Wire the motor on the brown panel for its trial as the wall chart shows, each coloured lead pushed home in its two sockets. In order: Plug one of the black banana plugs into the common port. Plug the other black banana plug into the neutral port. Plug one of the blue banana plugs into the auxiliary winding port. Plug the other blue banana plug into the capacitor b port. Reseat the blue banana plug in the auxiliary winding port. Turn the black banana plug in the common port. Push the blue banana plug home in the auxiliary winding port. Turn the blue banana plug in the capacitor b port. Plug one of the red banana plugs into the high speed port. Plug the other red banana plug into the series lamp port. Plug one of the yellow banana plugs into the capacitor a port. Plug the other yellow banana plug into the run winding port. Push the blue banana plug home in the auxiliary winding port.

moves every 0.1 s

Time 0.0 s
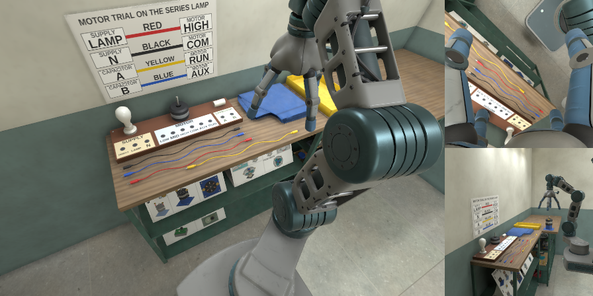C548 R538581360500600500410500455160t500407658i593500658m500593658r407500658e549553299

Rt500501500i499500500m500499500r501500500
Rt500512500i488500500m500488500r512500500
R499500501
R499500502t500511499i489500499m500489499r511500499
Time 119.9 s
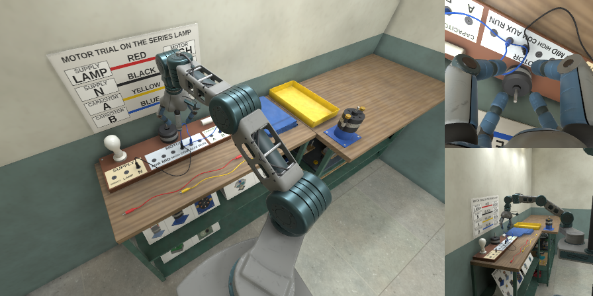C548 R455645416492599512405496469056t500462658i537500657m500537657r463500658e507582354

R508499506504451494500e503498503
R507500506504451494500e503497502
R507501505504451494500e503498502
R506501505504451494500e503500502
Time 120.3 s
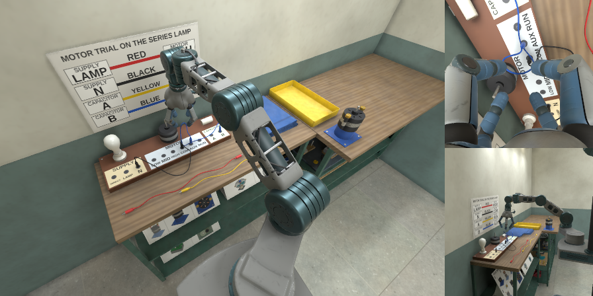C548 R458645419492599512450506414056t500462658i537500657m500537657r463500658e509581355

R505501505504452494500
R504501504504453495500
R502501503503457495500
R502501502503462495500
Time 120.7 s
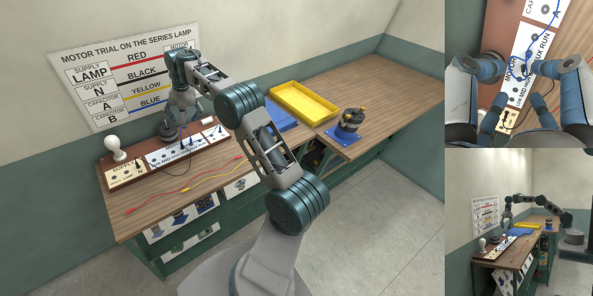C548 R460646421492599512516513402056t500462658i537500657m500537657r463500658e510581356

R502501501502471496500
R501501501502480498500
R500500501501490499500
R500500500
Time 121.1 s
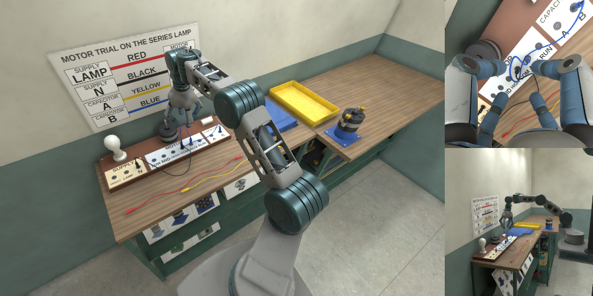C548 R460646421492599512546514412056t500462658i537500657m500537657r463500658e509581356

hold
hold
hold
hold
R495511500e497507501
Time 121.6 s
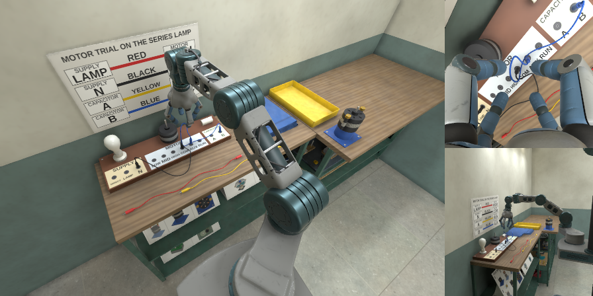C548 R460646421492599512546514412056t500462658i537500657m500537657r463500658e510581356

R490521500e494511502
R490527500e494514503
R494527500t500501500i499500500r501500500e496511503
R500527500500505501500t500504499i494500498m500495499r506500498
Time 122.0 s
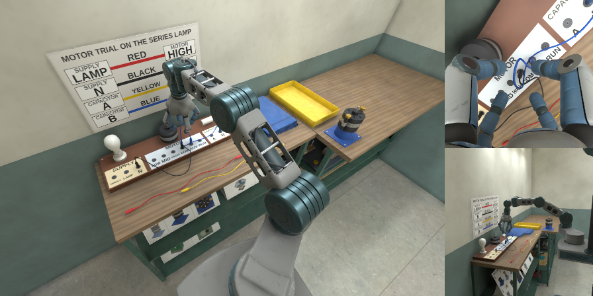C548 R457656421493599511546514412056t500463658i537500657m500538657r463500658e507586358

R504526500500510502500t500505500i495500500m500496500r505500500
R508525499499514502500t500505500i496500500r505500500
R511523499499518502500t500504501i497500501m500492501r503500501
R512520499499522503500t500505500i496500500m500496500r504500500
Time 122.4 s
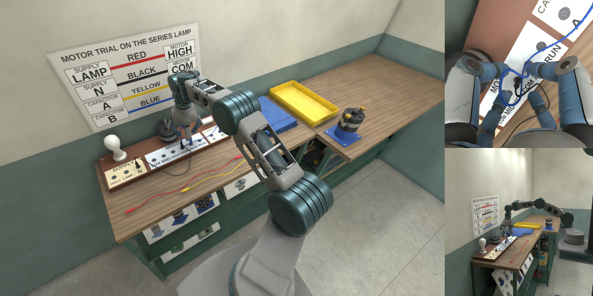C548 R460667421492599512527513405045t500468658i532500657m500532657r468500657e509588358

R511515498498526503500t500505500i496500500m500496500r505500500
R508508498497533504500t500502500i498500500m500499500r502500500e505504500
R503504499497538505500t500505498i493500498m500492498r507500498
R502501500497543505500t500501500i498500500m500497500r502500500
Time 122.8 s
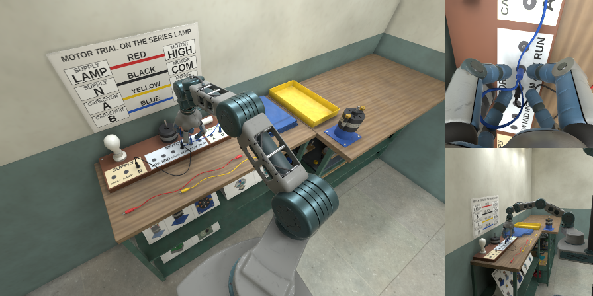C548 R463671420492599512481510402035t500473657i528500657m500528657r473500657e511589357

R500500500497547505500t500504498i495500498m500496498r505500498
R499500500496550506500t500498501i502500501m500502501r498500501
R500500500496551506500t500499501i501500501m500501501r499500501e500501500
R501500500496552506500r498500501
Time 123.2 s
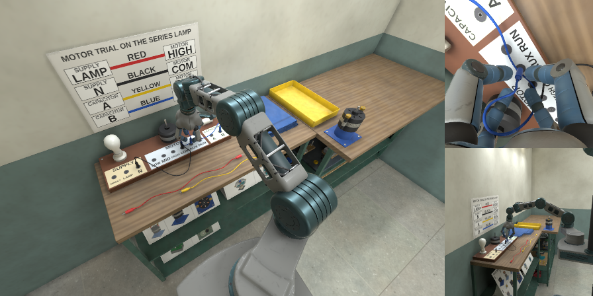C548 R463671420492599512421501439033t500474657i526500657m500526657r474500657e511588357

R500500500496552506500
R500500500496551506500e500501501
R500500500496551506500
R500500500496552506500
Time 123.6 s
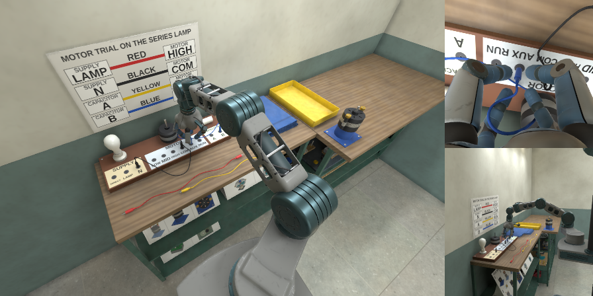C548 R463671420493599512401492510033t500474658i527500657m500526657r474500657e511588357

R500500500496552506500e501500499
R500500500496552506500
R501499500496552506500
R500500500496551506500e501499500
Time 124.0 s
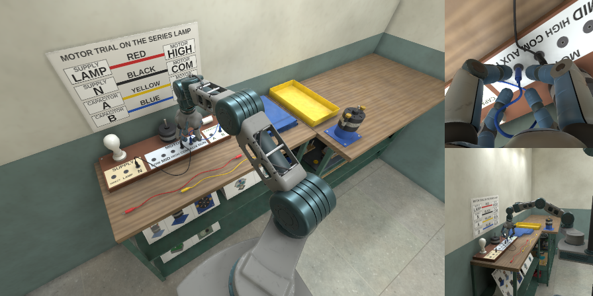C548 R463670420493599512437487577033t500474658i527500657m500526657r474500657e510587358

R500501500497551506500
R500500500497549506500
R500499500497545506500e502503500
R500500500497538505500
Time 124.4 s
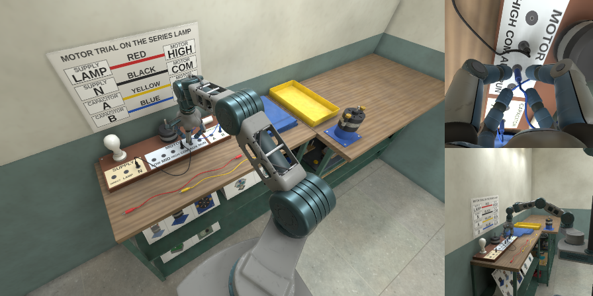C548 R463671420493599512504489599033t500474658i527500657m500526657r474500657e511588357

R501500500498530504500
R500500500498521503500
R500500500499513502500
Rm500501500
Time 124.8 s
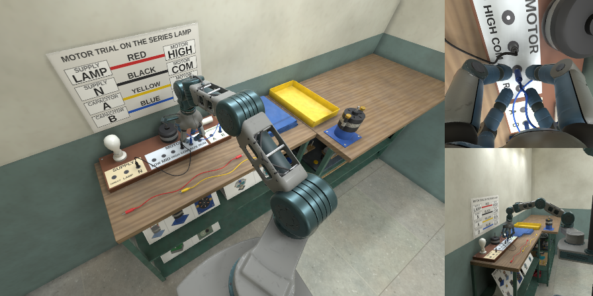C548 R463671420492599511537492593033t500474658i527500657m500526657r474500657e511588358

R500500500500501500500
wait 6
Rm500499500
hold
hold
hold
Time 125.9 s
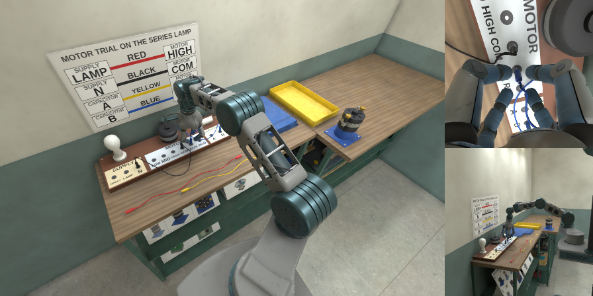C548 R463671420493599511538492592033t500474658i527500657m500526657r474500657e511588358

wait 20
R500505500t500502499i498500499m500498499r502500499
R500510500500501500500t500506498i492500497m500492497r508500497
R500513501t500503499i497500499m500497499r503500499
R499512501t500506498i491500497m500491497r509500497
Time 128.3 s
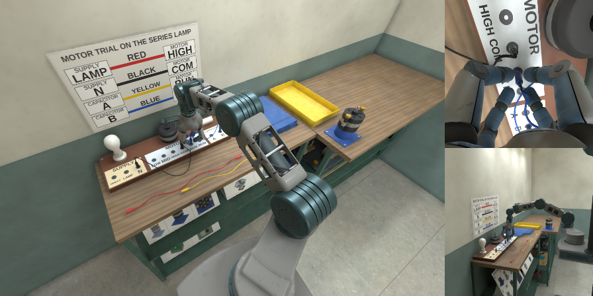C548 R463675420493599511539492592025t500478656i522500656m500522656r478500656e510590358

R499509500t500499501i501500502m500502502r498500502
R499506500t500501500i498500500m500498500r502500500
R500503500t500497501i504500502m500504502r496500502
Rt500498501
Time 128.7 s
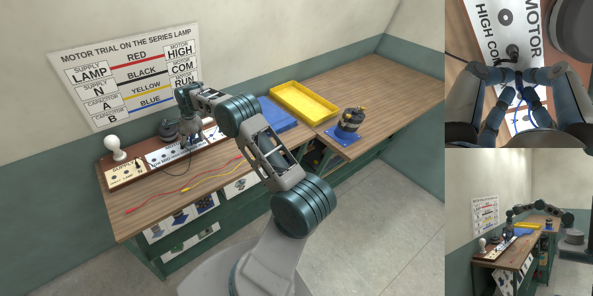C548 R463678421493599512539492592023t500478656i521500656m500521656r479500656e510591359

hold
R500500500
Rt500505500i496500500m500496500r504500500
Rt500505500
Rt500505500i496500500m500496500r504500500
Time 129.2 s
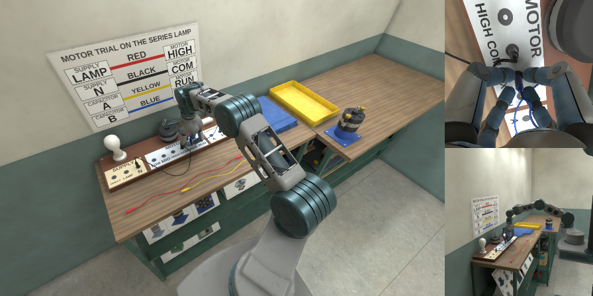C548 R463678421493599512539492592021t500480657i520500657m500520657r480500657e510591359

Rt500505500i496500500m500496500r504500500
Rt500505500i496500500m500496500r504500500
Rt500505500i496500500m500496500r504500500
Rt500505500i496500500m500495500r504500500
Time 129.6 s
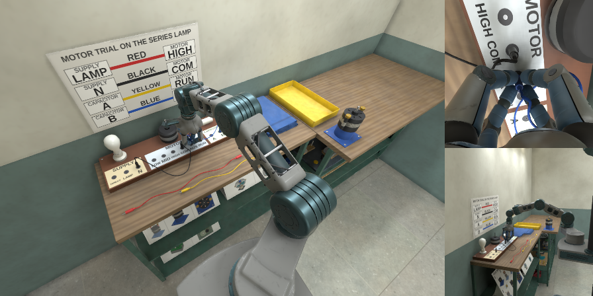C548 R463678421493599512539492592011t500486658i516500657m500516657r484500657e510591359

Rt500500499i496500500m500495500r504500500
Ri496500500m500499500r504500500
Rt500502499i499500499m500498499r501500499
Rt500511496i488500493m500486493r512500493
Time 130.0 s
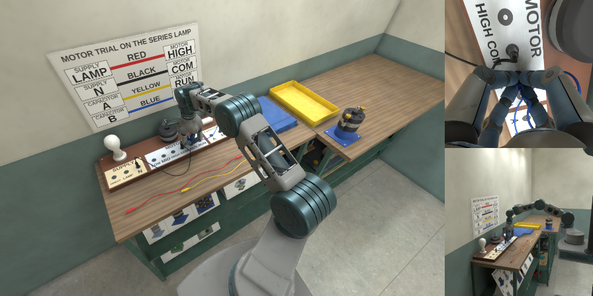C548 R463678421493599512539492592008t500487657i514500658m500514658r486500657e510591359

Rt500518491i476500485m500475485r523500485
Rt500522487i470500479m500468478r530500479
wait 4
R501499501
hold
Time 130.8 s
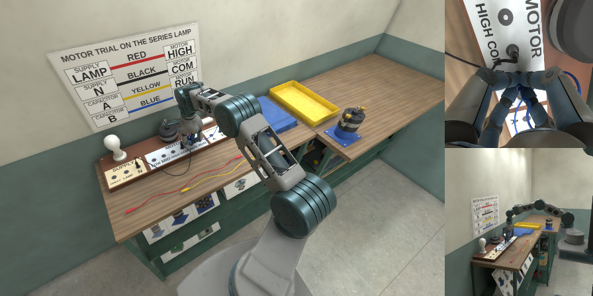C548 R463678421493599511538492592005t500489657i512500656m500513657r488500656e510591359

hold
R500496500
R500494500
R501490499
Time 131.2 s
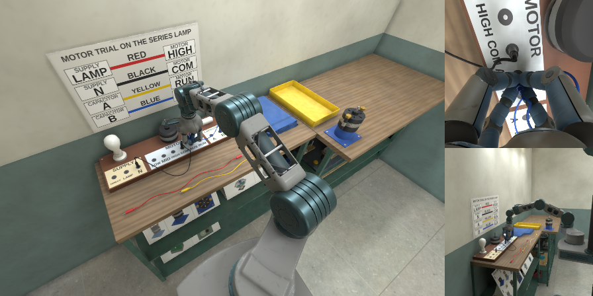C548 R463677421493599511539492592004t500489657i512500656m500513657r488500656e510590359

R502487498
R503482495500498500500
R505479491500495499500
R507478481500493499500
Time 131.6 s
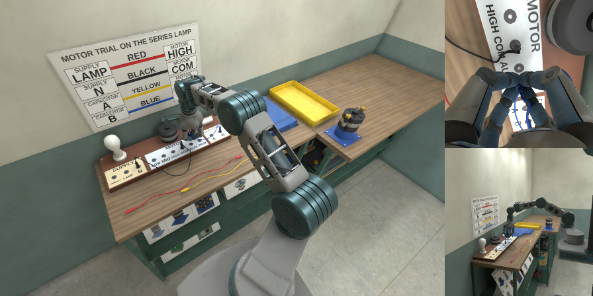C548 R464669419493599512536492593004t500489657i512500656m500513657r488500656e512586356

R508480471501492499500
R506484458501490499500e516479468
R502490449500489498500e514480464
R497496443500488498500e510483463
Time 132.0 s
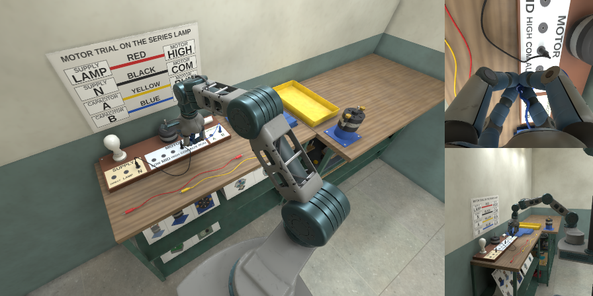C548 R467663402492599512522490597004t500489657i512500656m500513657r488500656e518577344

R492501440500488498500
R489505439500489498500
R486508441500491499500
R485509447500492499500
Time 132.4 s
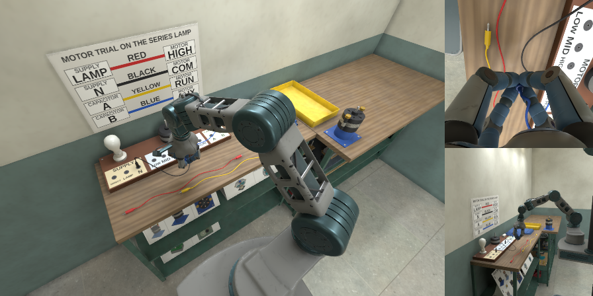C548 R463665377492599512506488599004t500489657i512500656m500513657r488500656e520571329

R487509454500493499500
R489507464499495499500
R492505474499497499500
R495503486
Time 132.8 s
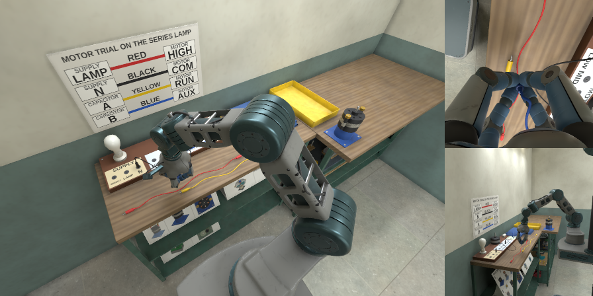C548 R458668361493599512498488599004t500489657i512500656m500513657r488500656e518569322

R498501495500499500500
hold
hold
R508502496499502501500
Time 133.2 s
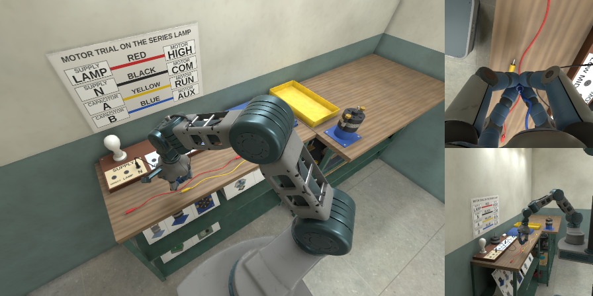C548 R458668360493599512498488599004t500489657i512500656m500513657r488500656e518569322

R518504492499504501500
R529506490499507501500
R536508491499511501500e520488492
R541509495499515501500e522487494
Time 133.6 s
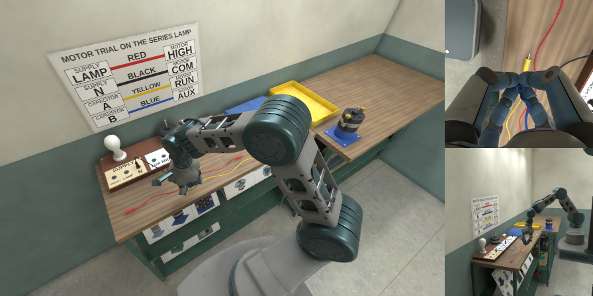C548 R469671356492599511508489599004t500489657i512500656m500513657r488500656e525565318

R544509501499517502500
R545508507498520502500
R544506513498523502500
R537504524498525503500
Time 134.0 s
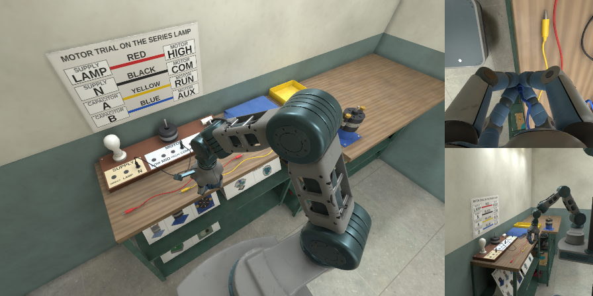C548 R487674359493599512537492593004t500489657i512500656m500513657r488500656e534562317

R530503532498525503500
R517500538498525502500
R504497543498525502500
R491495545498525503500
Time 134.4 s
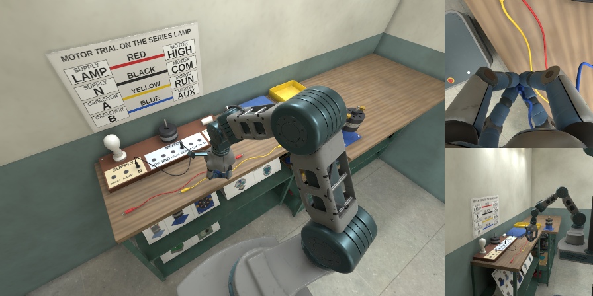C548 R495674374493599511568497573004t500489657i512500656m500513657r488500656e536565324

R482493545499524503500
R475491543499521502500e483515527
R471490542499519502500e482517526
R470490541500517502500
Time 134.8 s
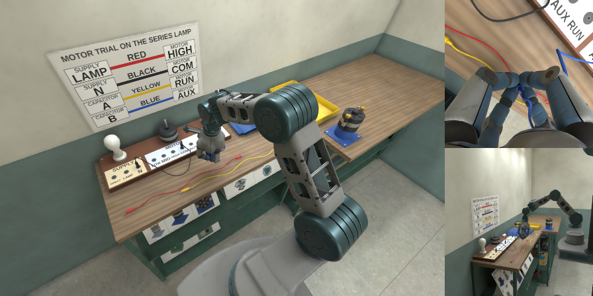C548 R485670393493599511588501548004t500489657i512500656m500513657r488500656e530571336

R470492540500514502500
R470496538500511501500
R471500535500508501500
R474505532
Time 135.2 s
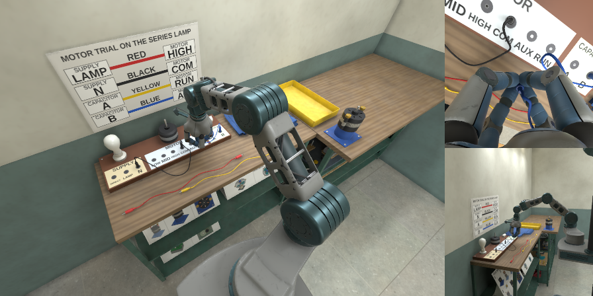C548 R473668409493599511595503532004t500489657i512500656m500513657r488500656e519578349

R477508528
R483510522501500500500
R487510517
R493509511
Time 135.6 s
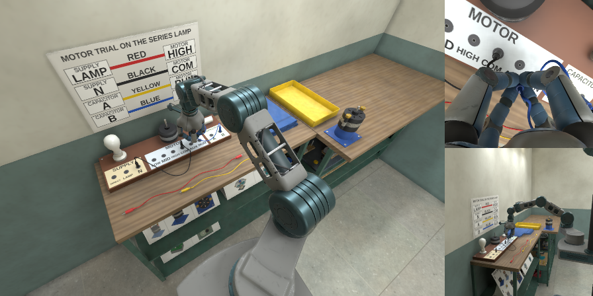C548 R465672419493599511595503531004t500489657i512500656m500513657r488500656e511585357

R496507506
Re500505500
hold
hold
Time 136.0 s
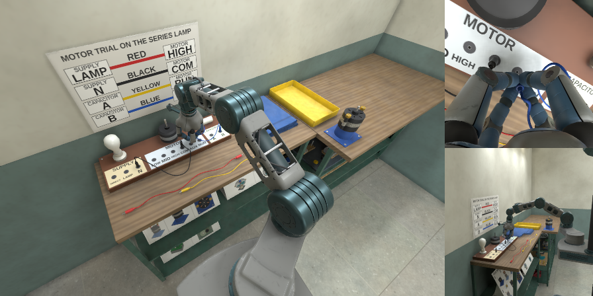C548 R464674420493599511595503531004t500489657i512500656m500513657r488500656e510587358

R500500500
hold
hold
R499501500
R497502500
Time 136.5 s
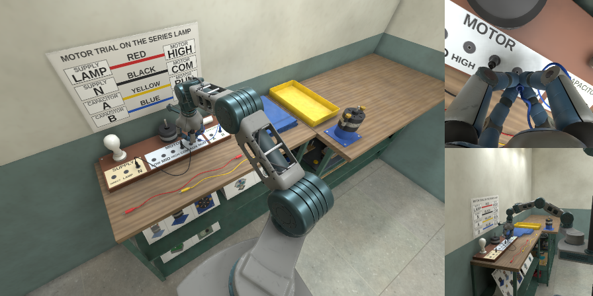C548 R464674420493599511595503531004t500489657i512500656m500513657r488500656e510587358

R497502501
hold
R500501500
hold
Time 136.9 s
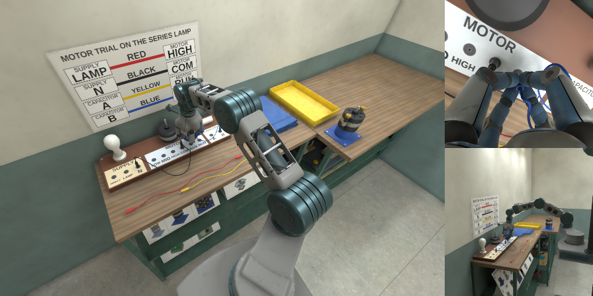C548 R463675421493599511595503531004t500489657i512500656m500513657r488500656e509588359

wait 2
R500501500
R500503500
R500504500
R500504500
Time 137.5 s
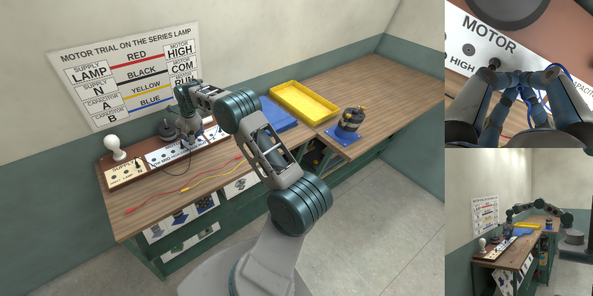C548 R463676421493599511595503531004t500489657i512500656m500513657r488500656e509588359

R500504500
R500504500
hold
hold
hold
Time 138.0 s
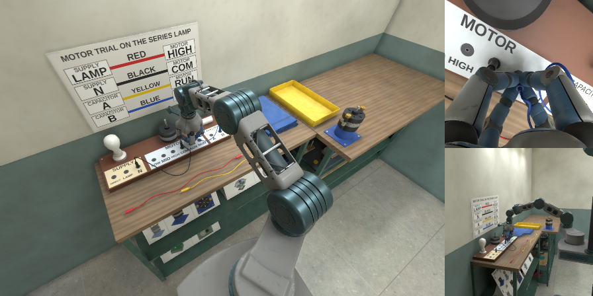C548 R463677421493599511595503531004t500489657i512500656m500513657r488500656e509588359

R499504501
R499506501
R499508500
R500509500
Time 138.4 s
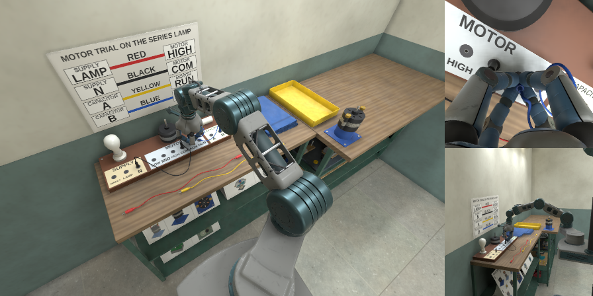C548 R463678421493599512595503531004t500489657i512500656m500512657r488500656e509589360

R500509500
R500510500
R500510500
hold
hold
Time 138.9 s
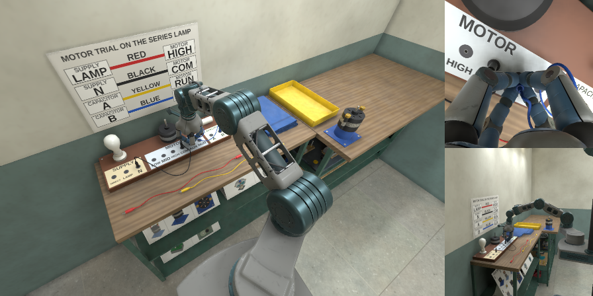C548 R463678421493599512595503531004t500489657i512500656m500512657r489500656e509589360

R500511500
R500512500
hold
hold
R500512500
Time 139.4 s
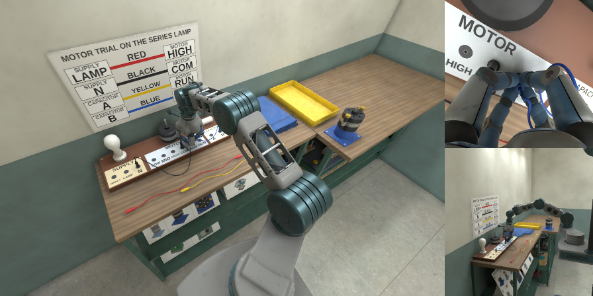C548 R462678421493599512595503531004t500489657i512500656m500512657r489500656e508589360

R500514500
hold
hold
R501510500
